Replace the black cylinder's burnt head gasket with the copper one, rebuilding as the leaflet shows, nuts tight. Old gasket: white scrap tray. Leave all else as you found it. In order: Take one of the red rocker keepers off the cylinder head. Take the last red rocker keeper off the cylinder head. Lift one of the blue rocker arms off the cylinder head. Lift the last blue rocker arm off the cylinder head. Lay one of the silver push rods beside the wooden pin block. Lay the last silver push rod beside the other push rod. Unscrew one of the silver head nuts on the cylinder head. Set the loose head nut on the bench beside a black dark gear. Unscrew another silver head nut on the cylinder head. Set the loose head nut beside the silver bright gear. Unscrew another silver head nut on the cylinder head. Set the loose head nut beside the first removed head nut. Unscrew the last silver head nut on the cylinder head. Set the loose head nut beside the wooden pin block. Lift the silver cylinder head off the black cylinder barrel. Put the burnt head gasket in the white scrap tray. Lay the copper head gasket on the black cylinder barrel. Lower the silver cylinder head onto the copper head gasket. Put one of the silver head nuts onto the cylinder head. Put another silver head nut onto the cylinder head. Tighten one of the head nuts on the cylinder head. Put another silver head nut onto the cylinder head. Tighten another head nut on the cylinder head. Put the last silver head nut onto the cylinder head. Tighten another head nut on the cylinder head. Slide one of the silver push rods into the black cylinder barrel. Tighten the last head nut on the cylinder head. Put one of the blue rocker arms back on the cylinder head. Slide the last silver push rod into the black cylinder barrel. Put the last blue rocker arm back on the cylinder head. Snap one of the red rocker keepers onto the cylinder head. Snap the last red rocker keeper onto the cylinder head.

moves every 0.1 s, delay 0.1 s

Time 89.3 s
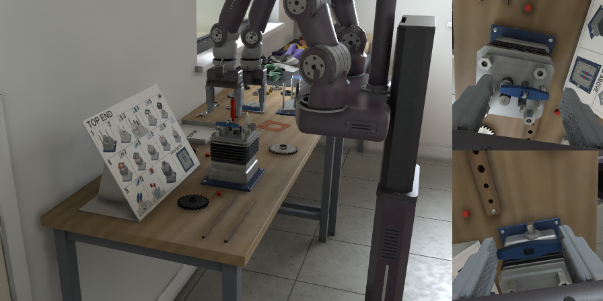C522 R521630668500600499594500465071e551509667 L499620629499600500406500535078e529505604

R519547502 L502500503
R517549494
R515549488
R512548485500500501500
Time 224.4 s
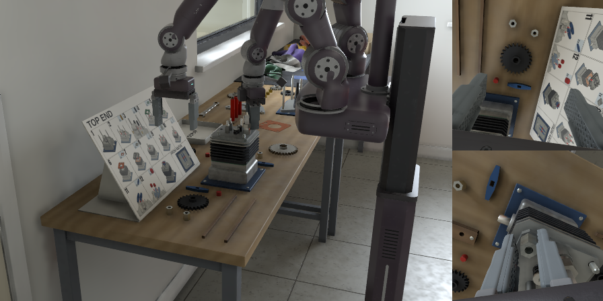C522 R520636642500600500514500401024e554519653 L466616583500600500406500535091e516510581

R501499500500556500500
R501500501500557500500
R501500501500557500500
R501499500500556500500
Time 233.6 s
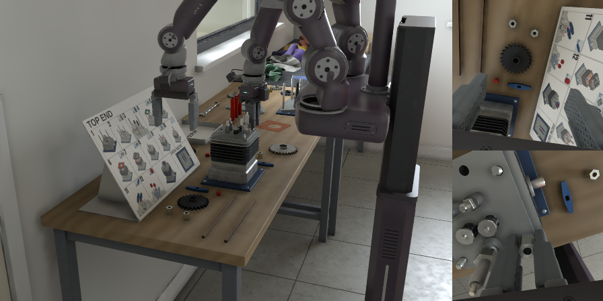C522 R521635642500600500551500586018e554517653 L466616583500600500406500535091e516509581

hold
hold
R501488503500499500500 L510498511
R501479508500498500500 L519496523
R504483525500497501500 L527494533
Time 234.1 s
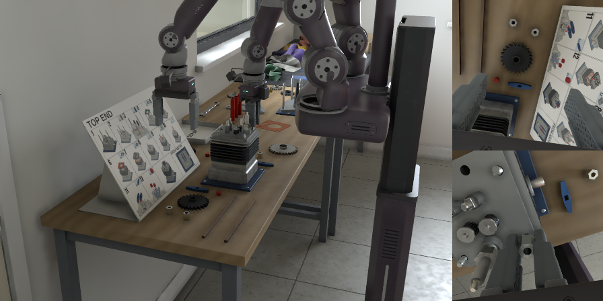C522 R520633642500600500551500586018e555516654 L468615585500600500406500535091e517509582

R507493540500495500500 L532493538
R507509546500495500500e499505521 L533492539e511496509
R504525545501495500500 L533491538e522490514
R500536539501496500500 L533492538e523492513
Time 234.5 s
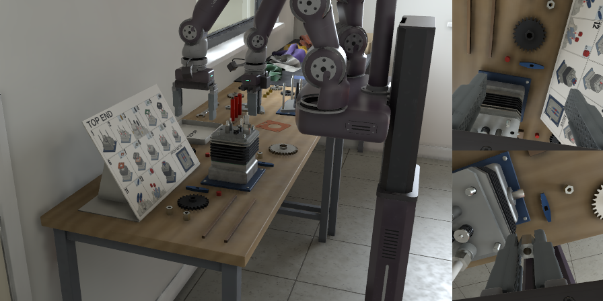C522 R523630657500600499545501589018e558513662 L480613600500600500406500535091e525504588

R497541532501496501500 L533495538e520494513
R494545527501497501500 L532499538e515497514
R491548522501497501500 L533503538e512499516
R491550517501497501500 L533508538
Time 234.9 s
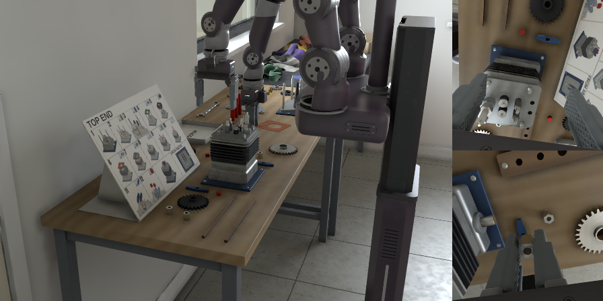C522 R521648671501600499539500592018e547526670 L495611616499600500406500535091e534501594

R492549512501498501500 L531511536
R495542508500498501500 L525514529
R497532504 L518514520
R499522501 L511509510
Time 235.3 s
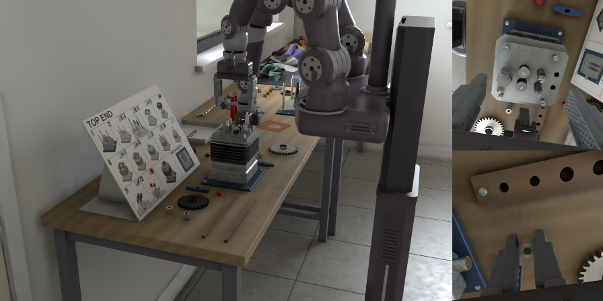C522 R518668677501600500536500593018e536544674 L507616631500600500406500535091e537503602

R501515499 L505503502500500500500
R502508498
hold
L500499500
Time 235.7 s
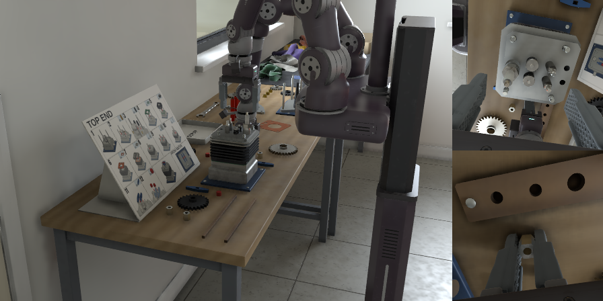C522 R517675678500600500535500594018e533550675 L510618634500600499406500535091e537504605

hold
hold
hold
L501499499
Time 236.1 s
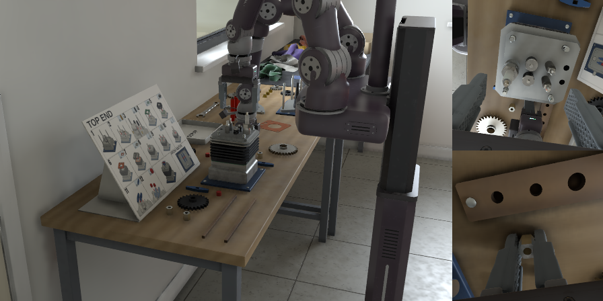C522 R517675678500600500535500594018e533550675 L510618634500600500406500535091e537504605

hold
hold
R501502500500500500511 L501510499
R501500500 L500520500
R500488500 L500525500
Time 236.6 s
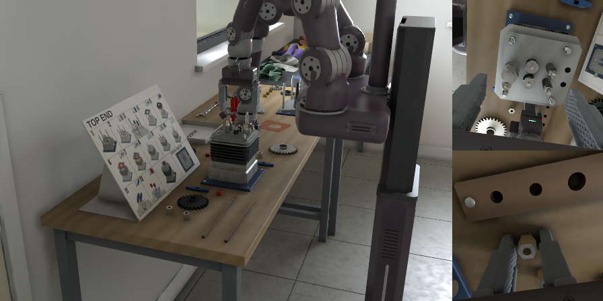C522 R517675678500600500535500594029e533550675 L510622634500600500406500535091e536505606

R501474499 L501527500
R501463500500503500500 L502524499
R500457502500508500500 L502518499
R499456505500519500500 L502513499
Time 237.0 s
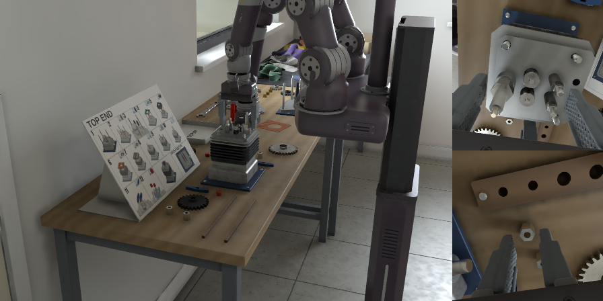C522 R517663678500600500539500592029e537541675 L509633634500600499406500535091e530512612

R498458507500530499503 L501509499
R498461508500539499500 L501505500
R500465509500545499500 L501501500501500500460
R504470509500547499500 L501499499501500500460
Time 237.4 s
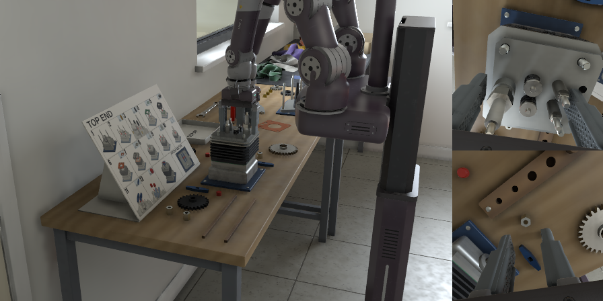C522 R516646682499600500577501564032e545527675 L510636634500600500406500535089e528515615

R506473508500548499500 L501499499500500500460
R508474507500547499500 L501499499500500500490
R509476507500545499500 L501499499500500500490
R507481506500537499500 L501499499500500500490
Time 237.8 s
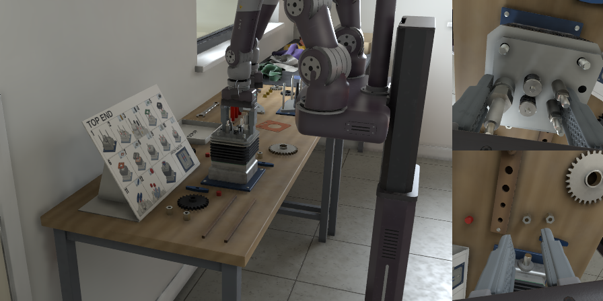C522 R519634685500600500600500498032e553518676 L510636634500600500406500535077e527515615

R505486503500527500500
R503493501501515500500
hold
hold
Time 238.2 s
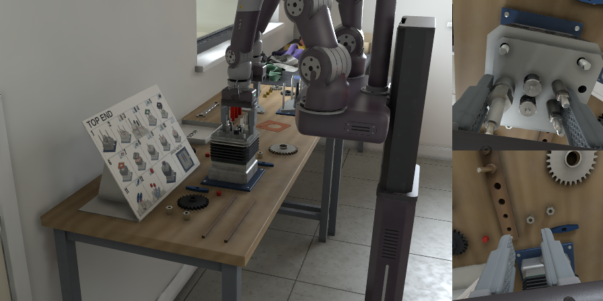C522 R521630687499600500593501464032e558514676 L510636634500600500406500535077e527515615

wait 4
R501499499
hold
R501499499
hold
L501498500
L501494500
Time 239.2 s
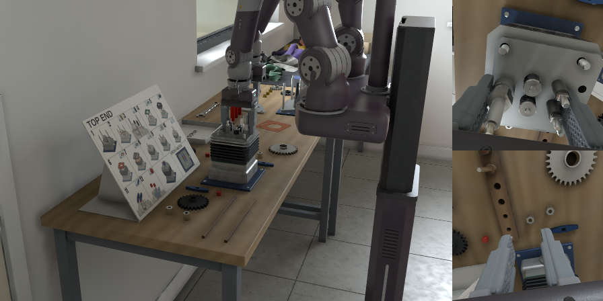C522 R521630687500600500594500465032e558514676 L510636634500600500406500535077e528515615

R501499497 L501488499
R501498486 L500480499
R500496472 L501474499
R499494460 L500469495
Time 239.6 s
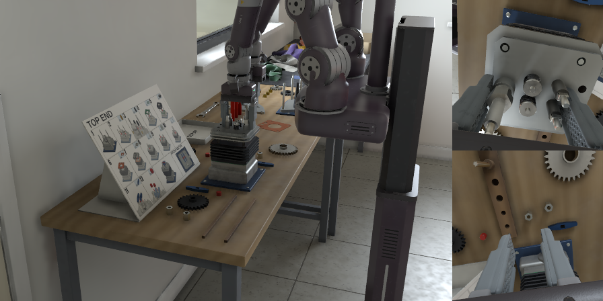C522 R520629683500600500593500464032e558514675 L509631634501600500406501535077e529512613

R498493453 L499471488
R498493451499500500500 L497478471
R498493451 L495485456
R498496450 L493493448
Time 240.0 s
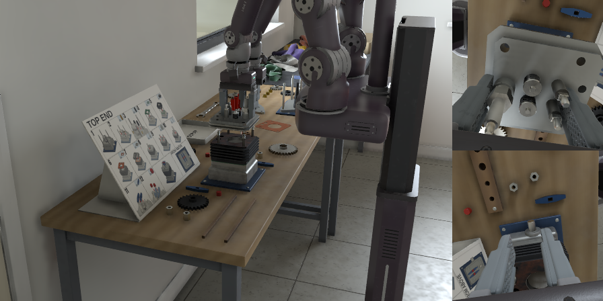C522 R519627663500600501593501464032e559513666 L508621625500600500406500535077e535505603

R498501450 L492499446
R497507452 L492504447
R498512455 L492509449
R499513462 L494515450
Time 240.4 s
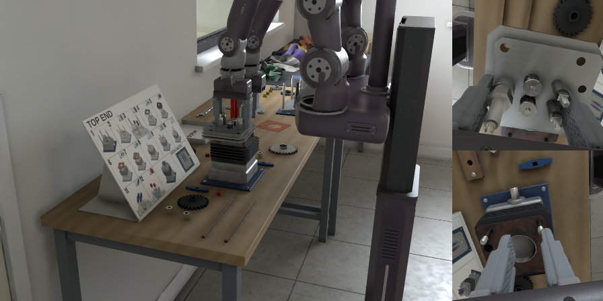C522 R516628642500600501593500464032e557514655 L504623602501600500406500535077e533503592

R500512472 L497521452
R501507485 L503527457500500500500
L508532462
L511538469
